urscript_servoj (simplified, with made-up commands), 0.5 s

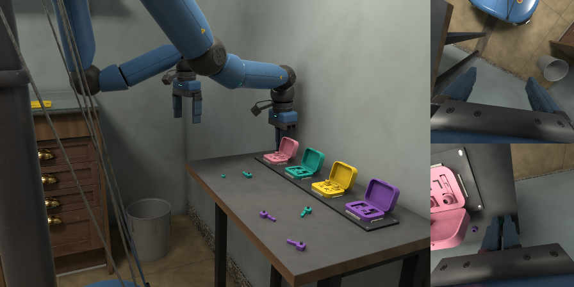R joints -14 35 48 -2 -79 21, 629 -90 15, 7 -1 -100, 13 99 0, 11. L joints -14 -2 116 0 -114 25, 400 136 95, 0 0 -100, -19 98 0, 94. Torso joints 726. Base. Camera -99 -914 358, 48 83 -29, 87 -50 1
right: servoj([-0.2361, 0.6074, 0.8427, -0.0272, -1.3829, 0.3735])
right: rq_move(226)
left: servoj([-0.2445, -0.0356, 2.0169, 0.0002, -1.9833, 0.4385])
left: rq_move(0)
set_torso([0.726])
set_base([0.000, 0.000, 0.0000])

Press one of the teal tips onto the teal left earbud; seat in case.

right: servoj([-0.2368, 0.5657, 1.1289, -0.0268, -1.6277, 0.3675])
right: rq_move(255)
left: servoj([-0.2440, -0.0349, 2.0158, 0.0005, -1.9831, 0.4381])
set_base([0.000, 0.000, 0.0001])
